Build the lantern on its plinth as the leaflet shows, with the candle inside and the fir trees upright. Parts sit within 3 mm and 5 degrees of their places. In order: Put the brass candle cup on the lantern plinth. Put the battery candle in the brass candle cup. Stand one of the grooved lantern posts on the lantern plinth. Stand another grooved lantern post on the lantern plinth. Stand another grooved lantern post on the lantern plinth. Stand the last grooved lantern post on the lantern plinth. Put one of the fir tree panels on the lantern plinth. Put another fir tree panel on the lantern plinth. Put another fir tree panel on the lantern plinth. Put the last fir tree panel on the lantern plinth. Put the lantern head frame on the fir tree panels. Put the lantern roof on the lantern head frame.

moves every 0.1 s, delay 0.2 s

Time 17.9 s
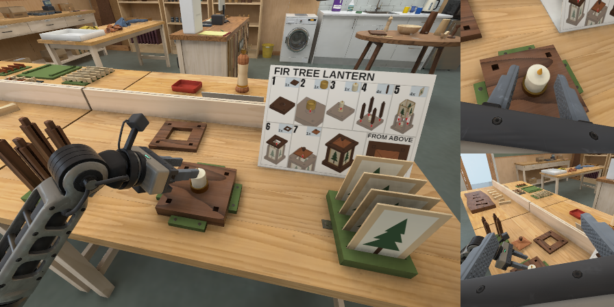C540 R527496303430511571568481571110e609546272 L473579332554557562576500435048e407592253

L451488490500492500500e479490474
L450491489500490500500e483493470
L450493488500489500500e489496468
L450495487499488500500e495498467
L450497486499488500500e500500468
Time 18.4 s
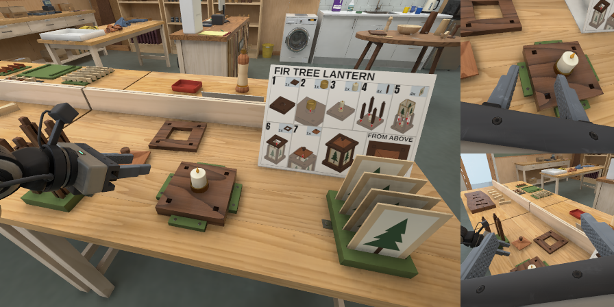C540 R527495303430511571568481571110e609546272 L447572326544557570585500447048e397588239

L449499486500488500500e504502469
L448500487500488501500e506503473
L448500488500488501500
L448498491500488500500
L448497495499490500500
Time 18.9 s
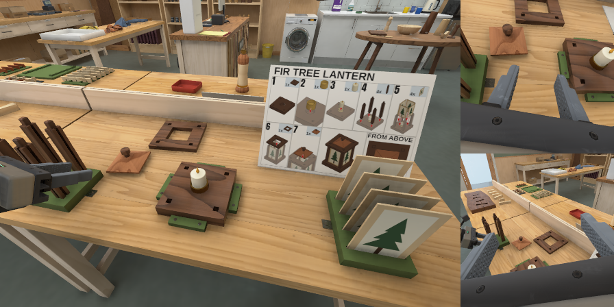C540 R527496303430511571568481571110e609546272 L416571318526557578595500469048e399589223

L448495501499492500500
L452494507500494500500
L465497512
L480500515
L491501510
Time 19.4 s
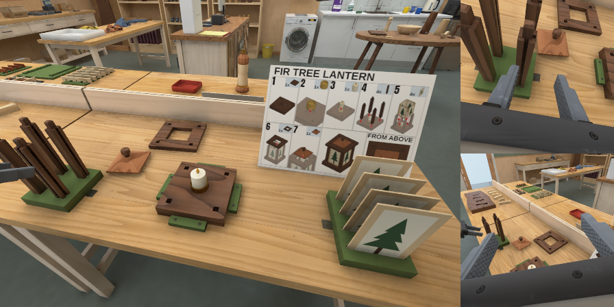C540 R527496303430511571568481571110e609546272 L393569321518557580598499479048e395586224

L497500503500499501500
L500500500
hold
hold
hold
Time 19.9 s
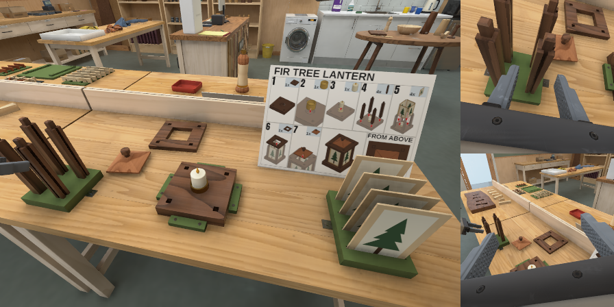C540 R527496303430511571568481571110e609546272 L392569322516558580598500480048e394585225

L503506510
L506512520
L507514523
L505512521500499500500
L503508514
L501504507
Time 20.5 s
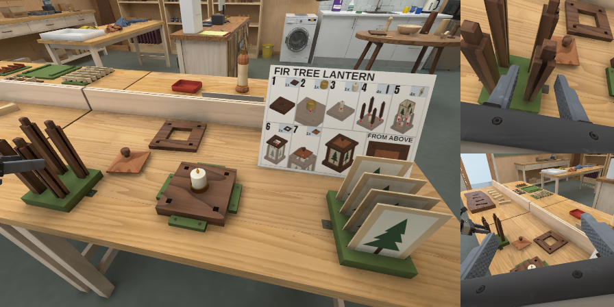C540 R527496303430511571568481571110e609546272 L394574330516558580598500480048e393585229

hold
hold
L500500500500500500460
L500500500500500499460
L500500500500500499460
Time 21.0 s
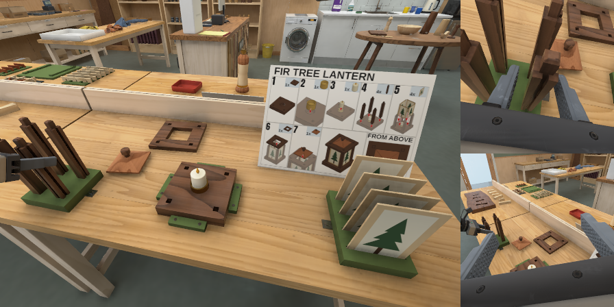C540 R527496303430511571568481571110e609546272 L395575333516558580598500481043e393585230

L500500500500500500490
L500500500500500500490
L500500500500500500490
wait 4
L500489500
L502478499500501500500
L511477496500504500500
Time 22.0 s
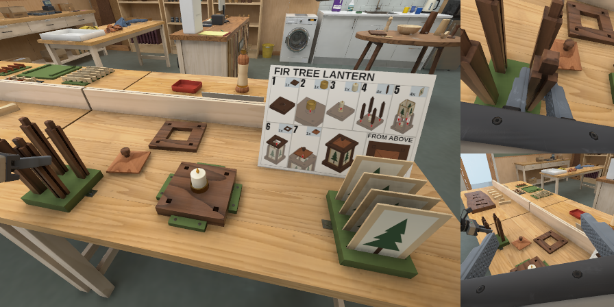C540 R527496303430511571568481571110e609546272 L395575333516558580598499481021e393584231

L523483493500507500500
L534488490500512500500
L542492488500517500500
L545495488500519500500
L546495488501520500500
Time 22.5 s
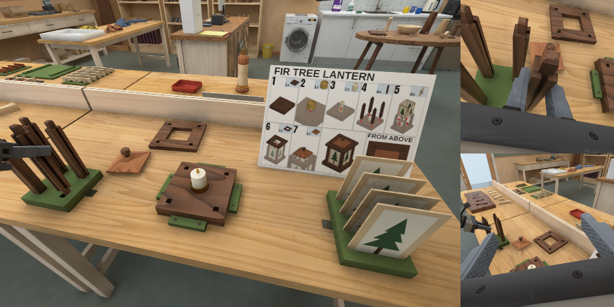C540 R527496303430511571568481571110e609546272 L408565329530558576593500464021e390581233

L546496489500520500500
L546496490500520500500e498498512
L546496490500520500500
L545496491500519499500
L545495493500519499500
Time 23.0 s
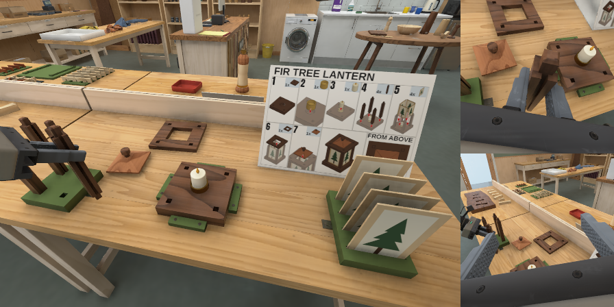C540 R527496303430511571568481571110e609546272 L434563323555558560574500432021e389580238

L546495494500519500500
L546495495500519500500
L545496496500519499500e504493533
L544496498500519499500e511497537
L545496500501519500500e517499541
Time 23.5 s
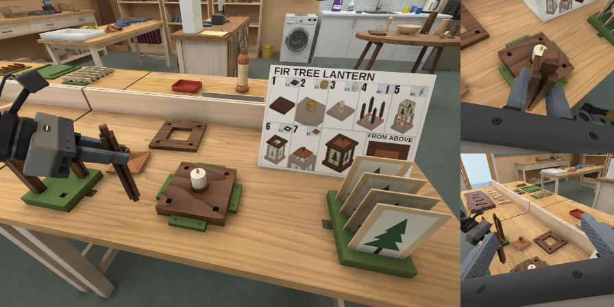C540 R527495303430511571568481570110e609546272 L458561320573558537545500411021e387574252

L545496501501519500500e523500542
L544497503500519499500e529502542
L543499506500519499500e534502541
L542501508500519500500e537500539
L539504513500519500500e539497536
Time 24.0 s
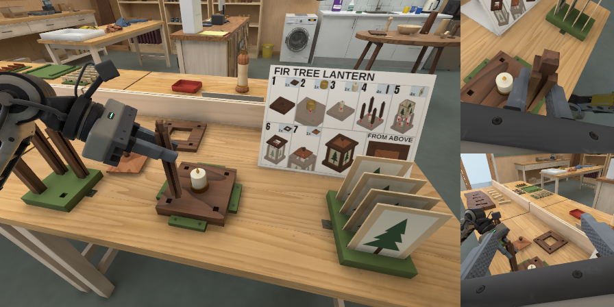C540 R527495303430511571568481570110e609546272 L480559320581557511514500401021e401574275

L534507518500518500500e538495531
L525510520501514500500
L516511519501509500500
L507507512500504500500
L502502504500501500500
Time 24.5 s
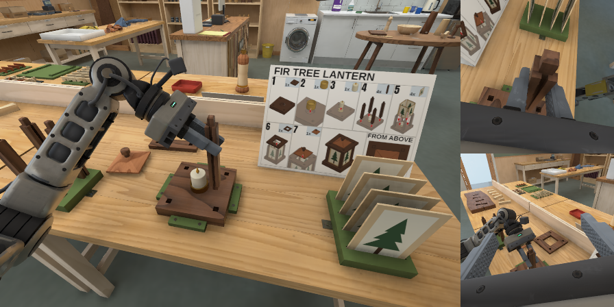C540 R527496303430511571568481571110e609546272 L498563328580558485482500402021e419572290

hold
hold
L502500515
L506501531
L508505536
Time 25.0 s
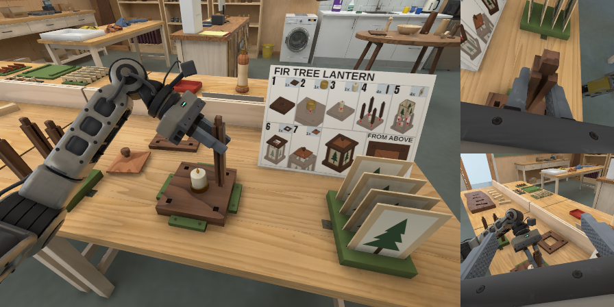C540 R527496303430511571568481571110e609546272 L499564333580558484480500402021e421571292

L507509533
L503510521
L501510509
L500512502
L500514500
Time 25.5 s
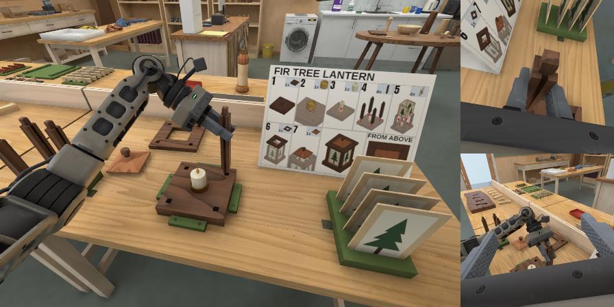C540 R527496303430511571568481571110e609546272 L502568346580558483480500402021e428566297

L500514500
L500511500
L500506500
hold
hold
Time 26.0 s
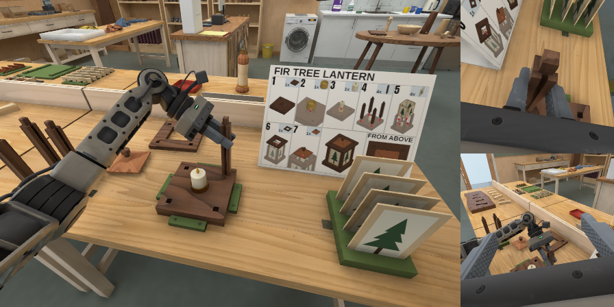C540 R527496303430511571568481571110e609546272 L502574346580557483480500402021e428568295

L500501500500500500527
hold
hold
hold
hold
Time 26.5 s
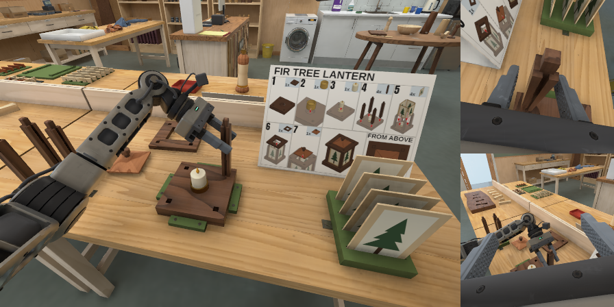C540 R527496303430511571568481571110e609546272 L502575346580557484480500402048e428568295

hold
hold
hold
hold
L493495501
L486491503
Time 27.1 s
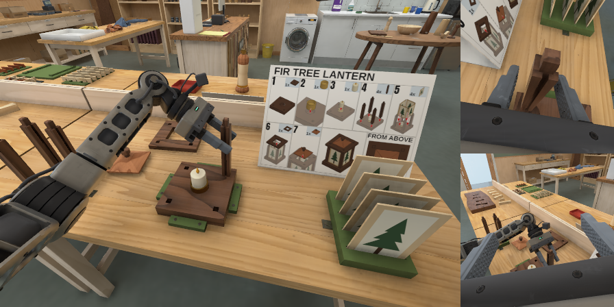C540 R527496303430511571568481571110e609546272 L502574346580557483480500402048e428568295

L479486504
L475484504500499500500
L471486502500495500500
L469490498500491500500e477506487
L468495495500486500500
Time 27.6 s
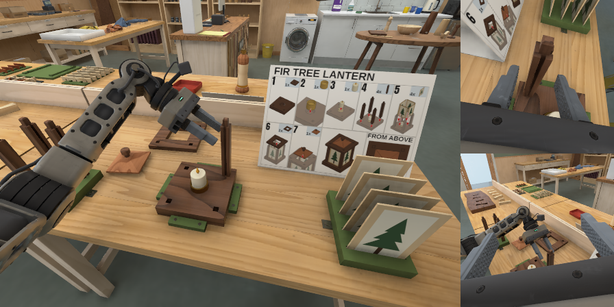C540 R527496303430511571568481571110e609546272 L491568348581558486483500401048e421565295

L468498493500482500500
L468498492500481500500
L467497493500481500500
L467496494500481500500
L467496494499482499500
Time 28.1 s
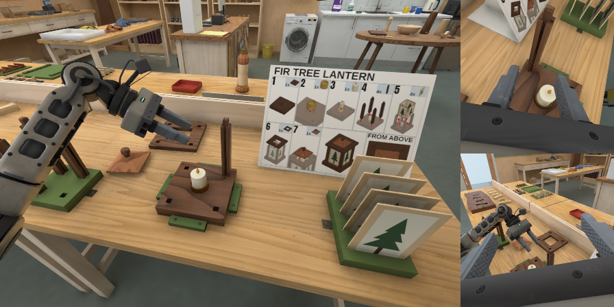C540 R527496303430511571568481571110e609546272 L471565344580558516519501402048e404570281

L469496495499485499500
L474497496500488500500
L485498497500493500500
hold
hold
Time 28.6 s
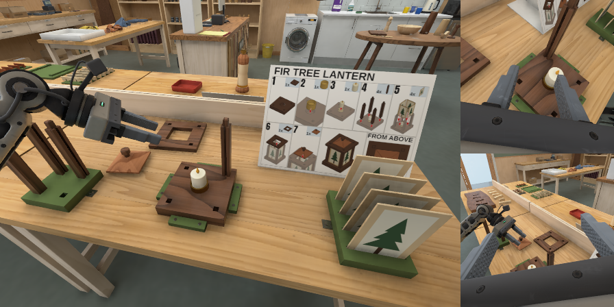C540 R527496303430511571568481571110e609546272 L458564342575557533540500408048e392570268

hold
B499500501
B499500509
B500500525
L499500500 B501500542
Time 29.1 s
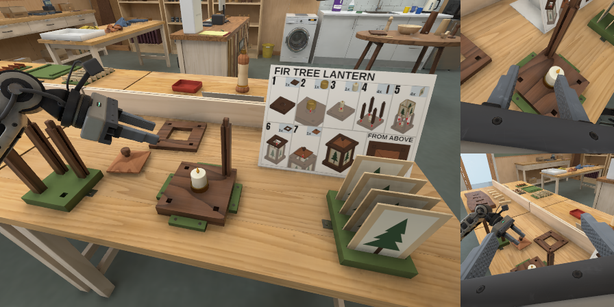C539 R527496303430511571568481571110e609546271 L459564342575557533540500408048e392570269

R498500501 B500500555
L498500500 B500500563
L499500499 B500500566
B500500563
B500500555
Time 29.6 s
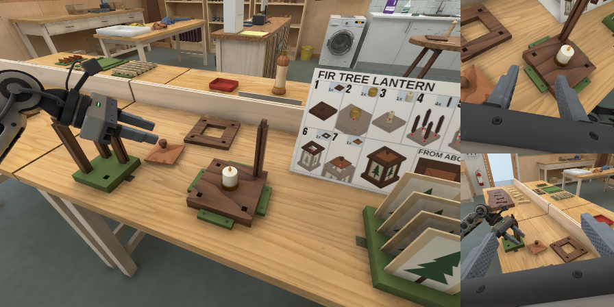C540 R526496303430511571568481571110e609546272 L458564342575557533540500408048e392570268

B500500542
B500500526
hold
R502500499 L502500501
hold
